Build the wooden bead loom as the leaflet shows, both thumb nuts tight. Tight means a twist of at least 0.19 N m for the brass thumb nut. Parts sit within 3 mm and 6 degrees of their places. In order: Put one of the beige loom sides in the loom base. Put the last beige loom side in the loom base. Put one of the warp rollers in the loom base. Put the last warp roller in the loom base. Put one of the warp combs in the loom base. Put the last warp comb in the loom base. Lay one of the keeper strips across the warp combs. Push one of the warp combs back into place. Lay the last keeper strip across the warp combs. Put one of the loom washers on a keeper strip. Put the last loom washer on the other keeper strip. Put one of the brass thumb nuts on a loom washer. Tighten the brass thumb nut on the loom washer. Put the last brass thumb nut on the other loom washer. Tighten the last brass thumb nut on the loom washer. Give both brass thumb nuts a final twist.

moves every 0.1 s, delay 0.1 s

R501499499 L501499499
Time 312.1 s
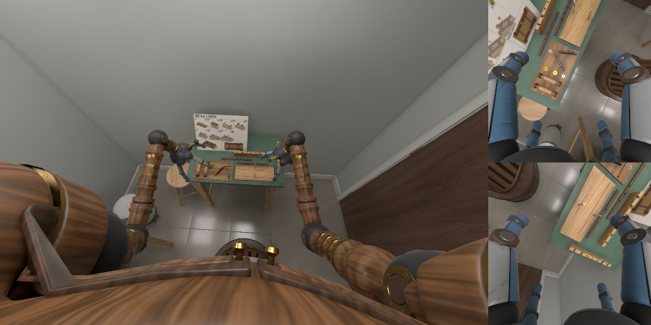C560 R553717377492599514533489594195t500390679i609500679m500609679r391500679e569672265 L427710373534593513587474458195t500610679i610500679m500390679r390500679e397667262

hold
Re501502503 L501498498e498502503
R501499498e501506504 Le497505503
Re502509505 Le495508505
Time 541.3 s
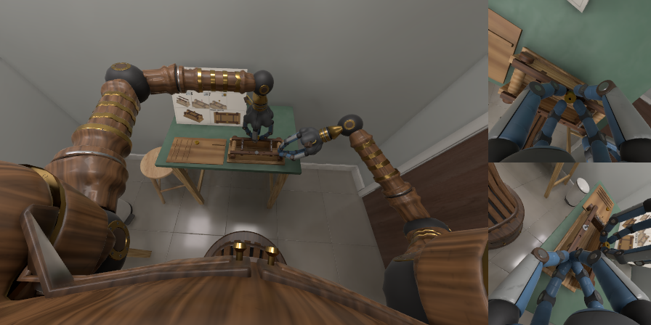C560 R544660358424564503505500600007t500486678i511499678m502513679r492500675e640638263 L515658381500600500509500600027t500524678i523500678m500478678r477501677e414574355

L500500499500454500500
L499500499500454500500t500500501m500499500r499499501
L499500499500454500500t500501501i502500501m500498501e502505500
L499499499500454500500r498499501
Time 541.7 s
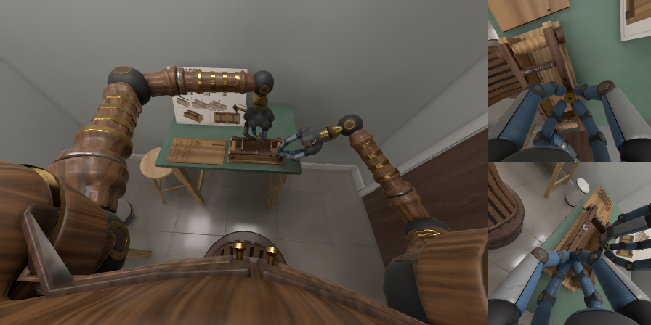C560 R544660358424564503505500600007t500486678i511499678m502513679r492500675e640638263 L515659380500600500441500581028t500525679i523500678m500477678r476500678e414576355

L499499499500454500500m500498501e502505500
L499499499500454500500
L499499500500454500500e502505500
L499500499499454500500
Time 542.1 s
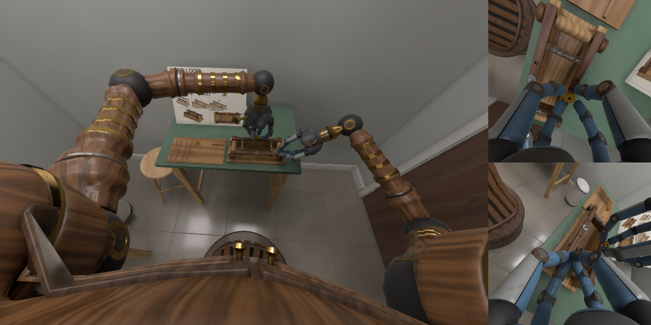C560 R544660358424564503505500600007t500486678i511499678m502513679r492500675e640638263 L515658381500600500403500523030t500525679i525500679m500475679r475500678e414578355

L499500499500455500500
L499500499500455500500e500507499
L499499500500454500500
L499499500500454500500e500506499
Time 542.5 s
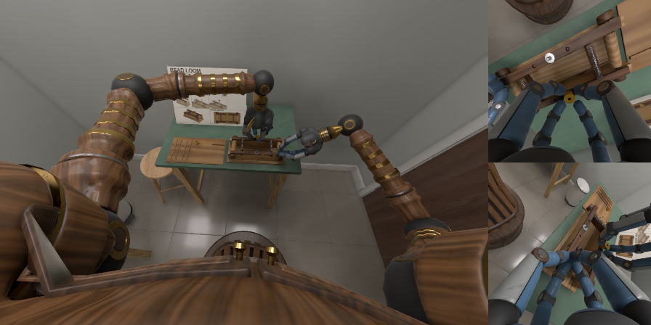C560 R544660358424564503505500600007t500486678i511499678m502513679r492500675e640638263 L515658381500600500411500454030t500525679i525500679m500475679r475500678e414581354

L499500499500454500500
L499499499500454500500e501508499
L499499499500454500500
L499499499500454500500e501508499
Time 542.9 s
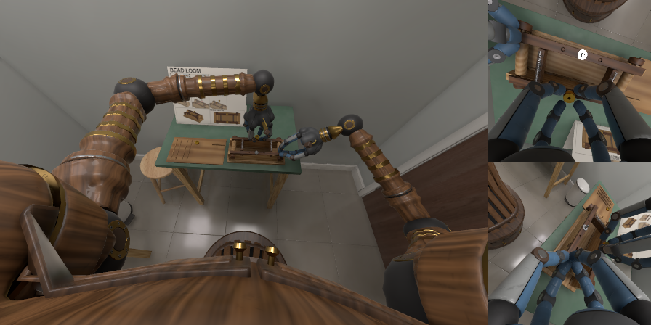C560 R544660358424564503505500600007t500486678i511499678m502513679r492500675e640638263 L515658380500600500463500407030t500525679i525500679m500475679r475500678e414584354

L499500499500454500500
L499500500500454500500e502507499
L499500499500454500500
L499499499500454500500
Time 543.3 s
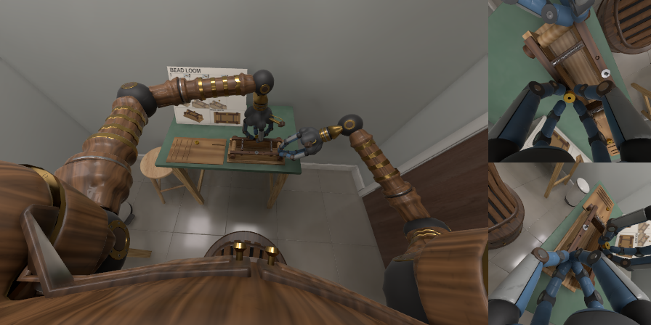C560 R544660358424564503504500600007t500486678i511499678m502513679r492500675e640638263 L515658381500600499533500406030t500525679i525500679m500475679r475500678e414588353

Rt500501499 L499499499501454500500e501510498
L499500499501454500500
L499500499500454500500e502510498
L499499500500454500500
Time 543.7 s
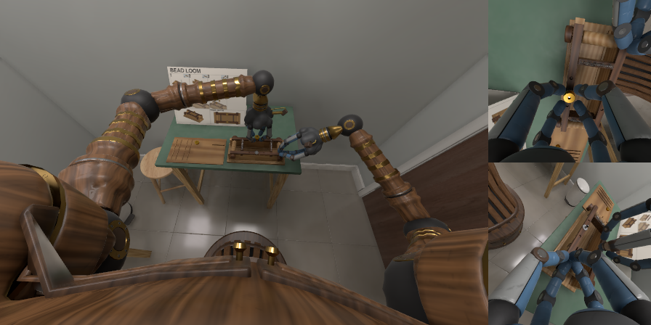C560 R544660358424564503505500600008t500486678i511499678m502513679r492500675e640638263 L515659380500600500587500450030t500525679i525500679m500475679r475500678e414593352

L499499499500459500500e503510498
L499500499500476500500
hold
L499500499500499500500
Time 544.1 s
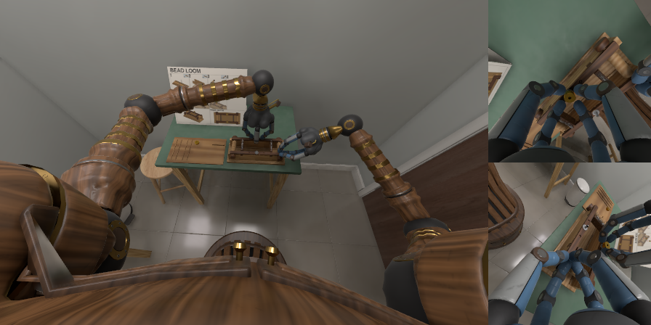C560 R544660358424564503505500600008t500486678i511499678m502513679r492500675e640638263 L515659381500600500599500487030t500525679i525500679m500475679r475500678e415595351

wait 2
Lt500498500i498500500m500502500r501500500
Lt500495500i495500500m500505500r504500500
hold
Rr496501502 Lt500495500i495500500m500505500r504500500
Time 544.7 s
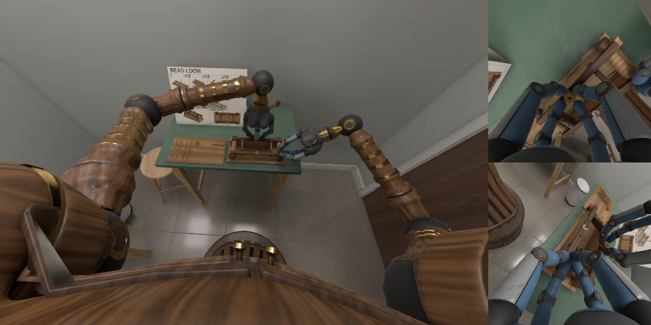C560 R544660358424564503505500600008t500486678i511499678m502513679r492500675e640638263 L515659381500600500599500488023t500522679i522500679m500478679r478500679e415595351

Rm500497498 L499499499t500501500i499500500m500505500r504500500
Lt500501499m500501499r505500500
Lt500493497i491500496m500508496r507500497
Lt500487494i482500490m500516490r514500491
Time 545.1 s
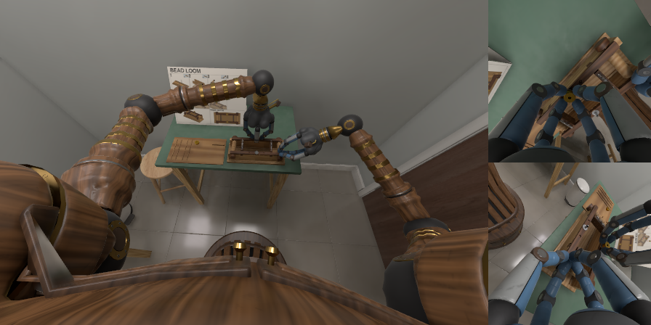C560 R544660358424564503505500600008t500486678i511499678m502513679r492500675e640638263 L515658380500600500599500488022t500521679i521500680m500480679r480500679e415595351

L499500500500502500500t500487494i481499490m500518490r516500490
Rm500496498 L499499499500519500500r515500491
Rr496501502 L499499499500538500500t500487493i481500489m501519489r516500490e500490503
L499499499500546500500t500486492i479501488m502521488r519499489
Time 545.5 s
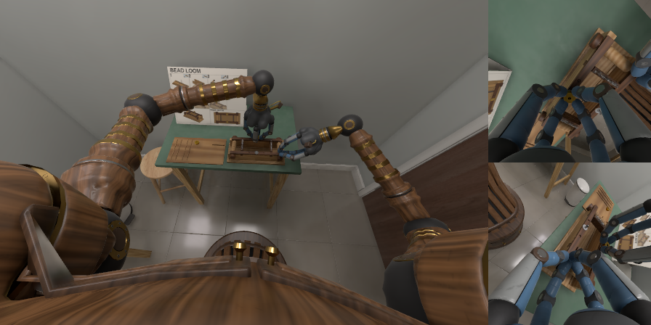C560 R544660358424564503505500600008t500486678i511499678m502513679r492500675e640638263 L515659380500600500591500459019t500519678i520499679m499481679r481501678e415593352

L499499499500548500500t500484491i476501486m502523486r521499487e500488503
L499499499500548499500m502524486
L499498499500548499500e499490502
L499499499500547500500i477502486
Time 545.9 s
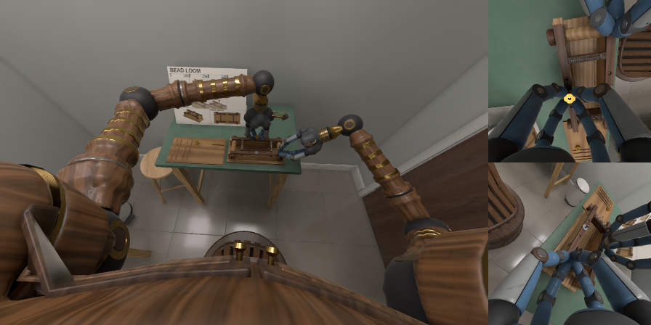C560 R544660358424564503505500600008t500486678i511499678m502513679r492500675e640638263 L515658380500600500540500408018t500519678i519499679m499481679r481500678e414588353

L499499499500547500500e501490502
L499498499500546500500
Rt500502500 L499499499500546500500
L499499499500546500500r521498487e501491502
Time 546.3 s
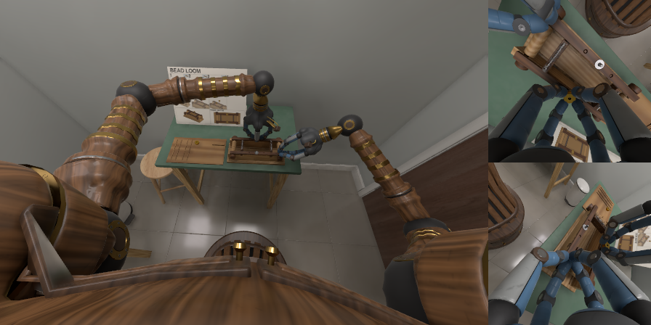C560 R544660358424564503504500600008t500486678i511499678m502513679r492500675e640638263 L515659380500600500470500405018t500519678i519499679m499481679r481500678e414585353

L499499499500546500500
R499501499t500502499 L499499499500546500500
L499499499500545500500e500493501
L499499499500545500500
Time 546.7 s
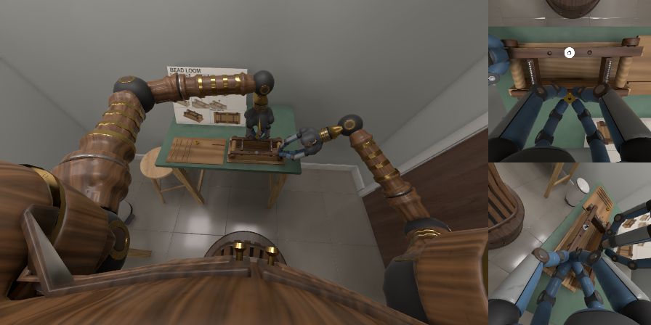C560 R544660358424564503504500600007t500486678i511499678m502513679r492500675e640638263 L515659380500600500415500447018t500519678i519499679m499481679r481500678e414581354

L499499499500546500500i477503486r521497487e501494501
L499499499500546500500
L499499499500546500500e501494501
L499499499500546500500
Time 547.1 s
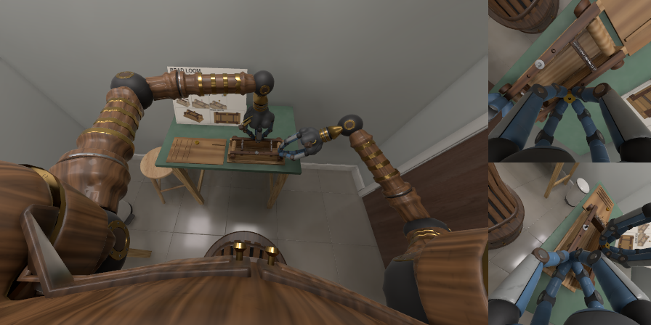C560 R544660358424564503504500600007t500486678i511499678m502513679r492500675e640638263 L515659380500600500401500515018t500519678i519500679m499481679r481500678e414578354

L499499499500546500500e502495501
L499499499500546500500
L499499499500546500500e502495501
L499498499500545499500t499484491m503524485r520497488
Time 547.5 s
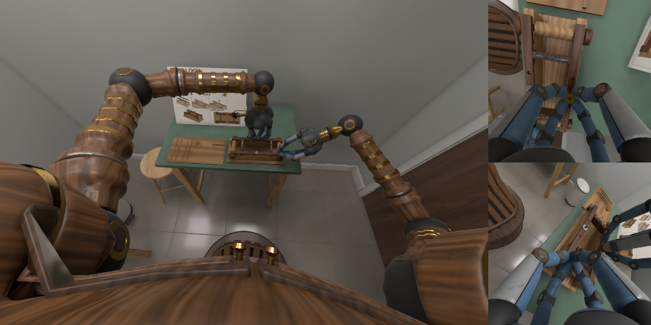C560 R544660358424564503504500600007t500486678i511499678m502513679r492500675e640638263 L515659380500600500435500576018t500519678i519500679m499481679r481500678e415576355

L499499499500545499500e502496501
L499499499500546500500
L499498499501546500500
L499499499500546499500e500497500
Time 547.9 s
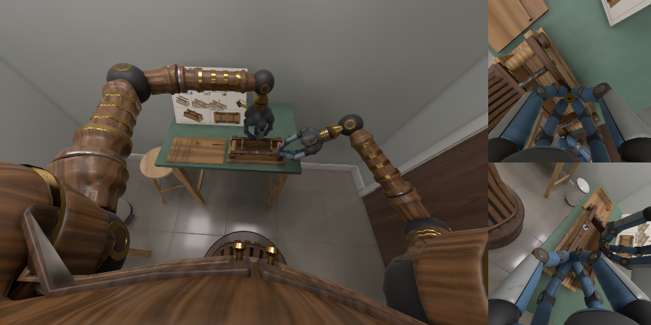C560 R544659358424564503504500600007t500486678i511499678m502513679r492500675e640638263 L515658380500600500500500600018t500519678i519500679m499481679r481499678e415574355

L499499499500546500500
L499499499500546500500e503496501
Rm499495498 L499498499500546499500
L499498499500546499500e500499500
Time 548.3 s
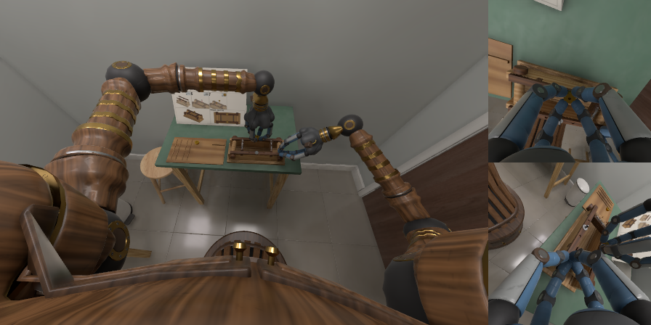C560 R544660358424564503504500600007t500486678i511499678m502513679r492500675e640638263 L515659380500600500566500575018t500519678i519500679m499481678r481499678e415572355

L499499499500542500500
L499499499500526500500
hold
Lt499486492i480501489m502520488r516497491
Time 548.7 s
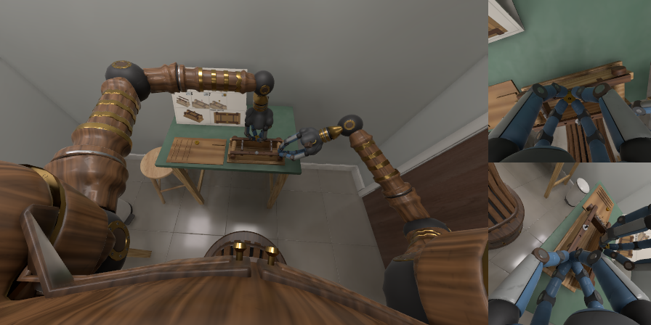C560 R544660358424564503504500600007t500486678i511499678m501513679r492500675e640638263 L515659380500600500590500543018t500519678i519500679m499481678r481499678e415572355

Lt499488494i484501492m502517491r513497494
Rm500496498 Lt499491495i487501493m502513493r510498495
L499499499500498500500t500497499i495500498m501505498r504499499
L499499499500495500500t500501500i500500499m500500499r500500499e500499500
L499499499500493500500i501500500m500499500r499500500e500499500
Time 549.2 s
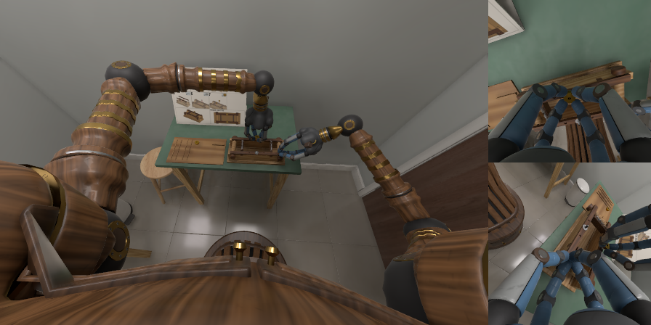C560 R544660358424564503504500600007t500486678i511499678m502513679r492500675e640638263 L515659380500600500589500545020t500520679i520500679m500480679r480499679e415572355

L498499499500489500500t500501499i501500499m500499499r498500499
L499499500500480500500t500502499i501500499m500498499r498500499
L499500500500471500500t500503499i503500499m500497499r497500499e500501500
L499500499500463500500m500497500
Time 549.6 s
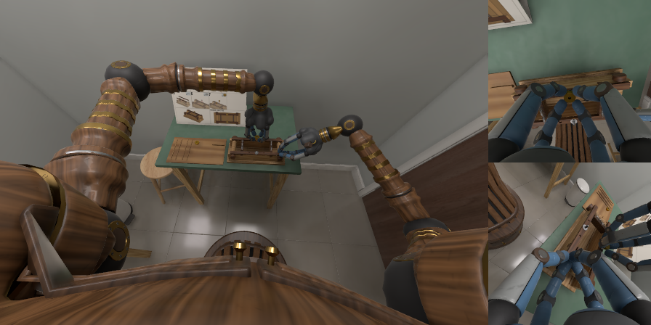C560 R544660358424564503504500600007t500486678i511499678m502513679r492500675e640638263 L515659381500600499575500566025t500522678i522500679m500478678r478499678e415572355

L499499499500457500500r498500501
Rr496501502 L499499499500454500500t500501501m500498501r499501501e501504500
L499499499500454500500r499501501
L499499499500454501500
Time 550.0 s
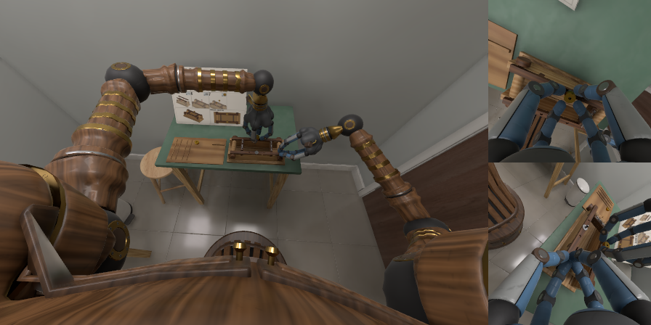C560 R544660358424564503504500600007t500486678i511499678m502513679r492500675e640638263 L515658380500600500519500598030t500525678i525500678m500475679r475500678e414573355

L499500499500454501500e502505500
L500500499500454500500
L499499499500454500500e502505500
L499499499500454500500
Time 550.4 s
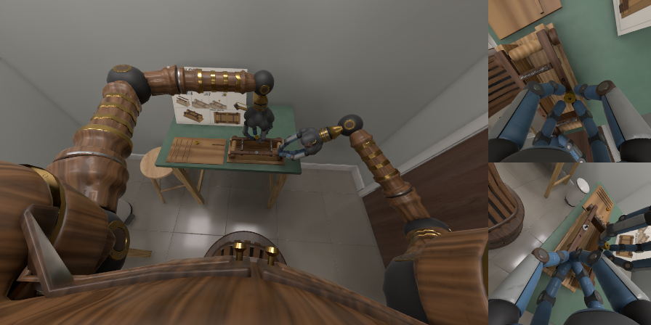C560 R544660358424564503504500600007t500486678i511499678m502513679r492500675e640638263 L515659380500600500450500586031t500525679i525500678m500475679r475500679e414576355

L499499500500454500500e502505500
L499500499500454500500
L499500499500454500500e502505500
L499500499500454500500
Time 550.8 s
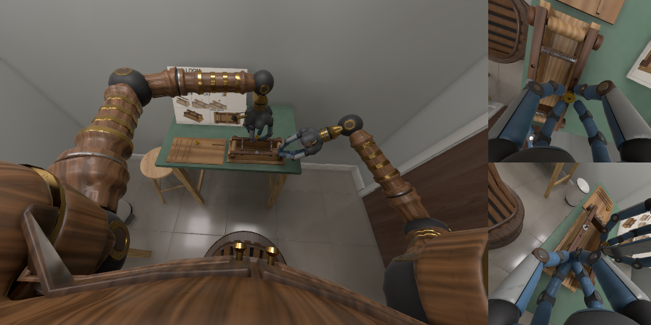C560 R544660358424564503504500600007t500486678i511499678m502513679r492500675e640638263 L515659380500600500405500532031t500525679i525500678m500475679r475500679e414578354

L499499499500454500500
L499499499500454500500e503505500
L499499500500454500500
L500499500500454500500
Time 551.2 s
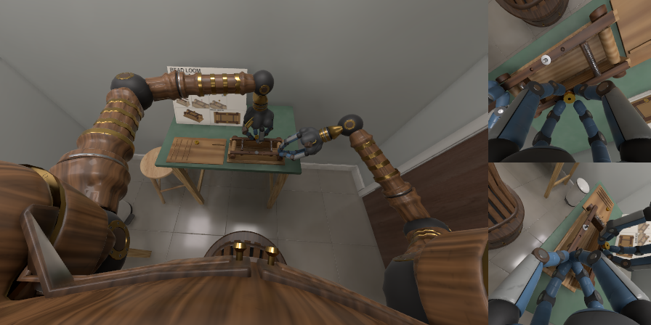C560 R544660358424564503504500600007t500486678i511499678m502513679r492500675e640638263 L515659380500600500407500462031t500525679i525500678m500475679r475500679e414580354

L499500499500454500500e501509499
L499500499500454500500
L499499499500454500500e501507499
L499499499500454500500
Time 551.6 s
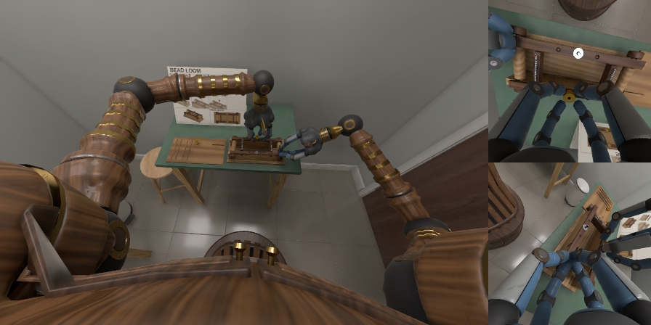C560 R544660358424564503504500600007t500486678i511499678m502513679r492500675e640638263 L515659380500600500455500411031t500525679i525500678m500475679r475500679e414584354

L499499499500454500500e501507499
L499500499500454500500
L499500499500454500500
L499500499500454500500e500509498
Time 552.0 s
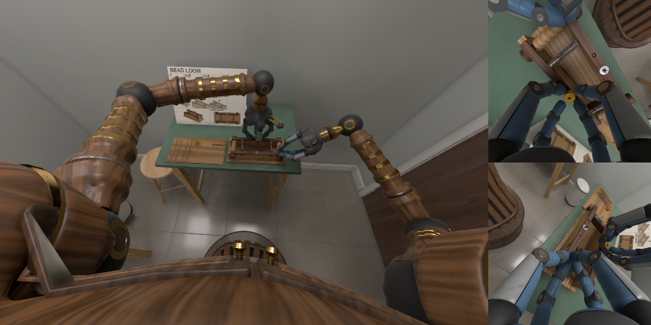C560 R544660358424564503504500600007t500486678i511499678m502513679r492500674e640638263 L515659380500600500524500403031t500525679i525500678m500475679r475500679e414588353

L499499500500455500500
L499499499500455500500e501510498
L499500498500454500500
L499499499501454500500e503510498
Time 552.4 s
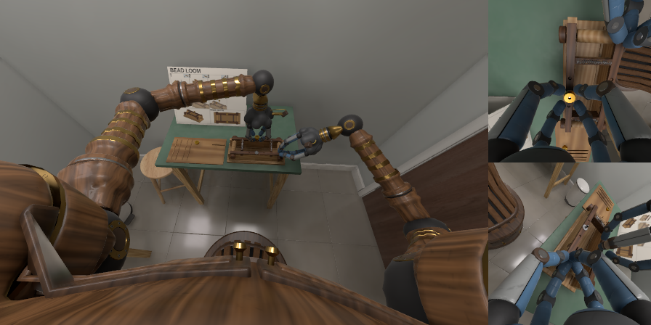C560 R544660358424564503504500600007t500486678i511499678m502513679r492500674e640638263 L515659380500600499581500442031t500525679i525500678m500475679r475500679e414592352

Rt500502499 L499500500501458500500
L499499499500476500500
L499499499500493500500
hold
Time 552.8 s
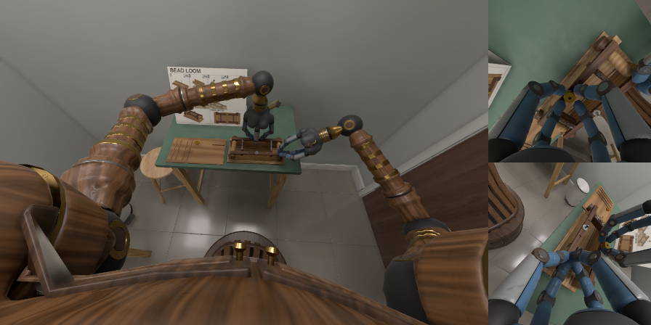C560 R544660358424564503504500600007t500486678i511499678m502513679r492500674e640638263 L515659380500600500599500487031t500525679i525500678m500475679r475500679e415595351

R499502499
L499500499500500500500t500497500i498500500m500503500r503500500
R498501499 Lt500495500i496500500m500505500r505500500
Lt500495500m500505500
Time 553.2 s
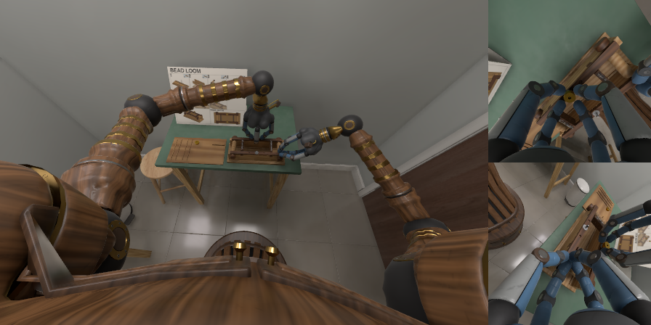C560 R544660358424564503504500600007t500486678i511499678m502513679r492500674e640638263 L515659380500600500599500487026t500522679i523500679m500477679r477500679e415595351

Lt500495500i496500500m500505500r505500500
Lt500500499i496500500m500505500r505500500
Lt500496497i495500497m500506497r505500497
Lt500489494i487500492m500514491r513500491
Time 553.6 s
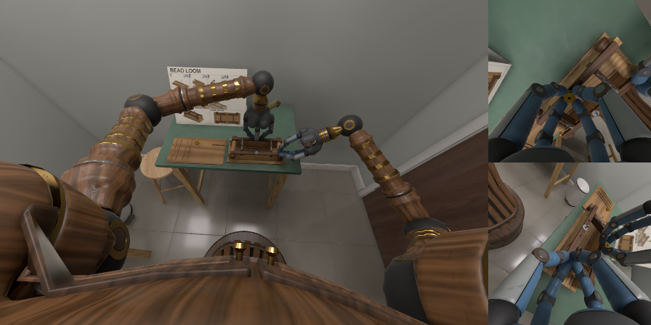C560 R544660358424564503504500600007t500486678i511499678m502513679r492500674e640638263 L515659380500600500599500487021t500521679i521500679m500480680r480500680e415595351

Lt500483491i479500487m500521486r521500486
L499499499500505500500i479500487m500522486r522500487
L499498499500523500500e501491503
L499498500500540500500r521500488
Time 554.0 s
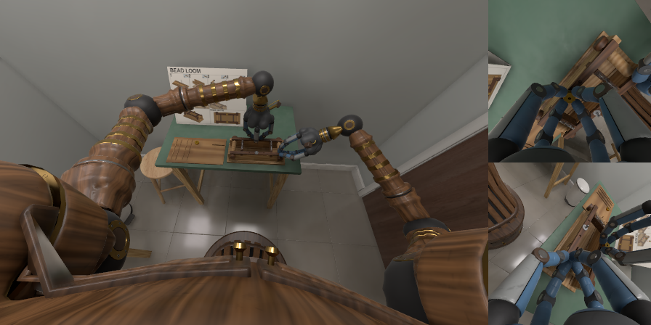C560 R544660358424564503505500600007t500486678i511499678m502513679r492500674e640638263 L515659380500600500596500472018t500519678i520500677m500481678r481500678e415594351

L499498499500547500500e500488503
L499498499500548500500
L499498499500548500500e501488503
L499498499500548499500
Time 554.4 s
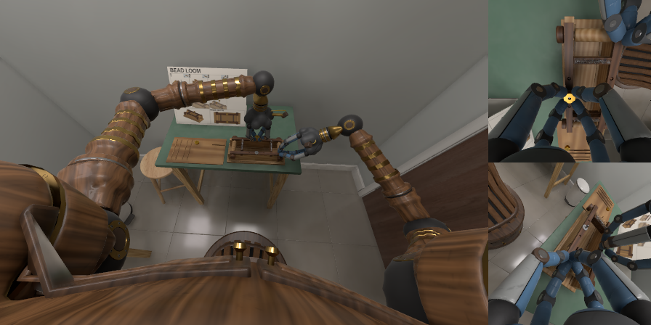C560 R544660358424564503505500600007t500486678i511499678m502513679r492500674e640638263 L515659380499600500553500415018t500519678i520500677m499481678r481500678e414589353

L499498499500547499500e500491502
Rr496500502 L499498499500546500500
Rt500503499 L499498499500546500500e502492502
L499498499500546500500
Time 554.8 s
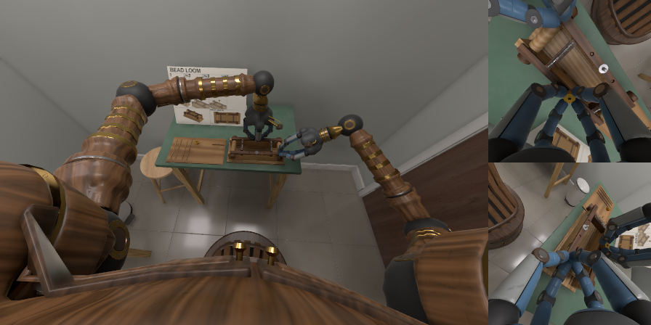C560 R544660358424564503505500600007t500486678i511499678m502513679r492500674e640638263 L515659380500600500492500400018t500519678i520500677m499481678r481500678e414586353

L499498499500546500500e502491502
R499501499 L499498499500546500500i480502488m501522487
Rt500502499 L499498499500546499500e500493501
L499498499500546499500
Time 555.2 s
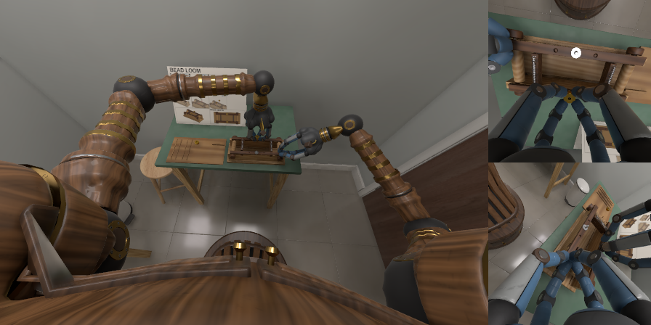C560 R544660358424564503504500600007t500486678i511499678m502513679r492500674e640638263 L515659380500600500423500436018t500519678i520500677m500481678r481500678e414581354

L499498499500545500500
L499498499500545500500e501494501
L499498499500546500500
L499498499500546500500e501493501
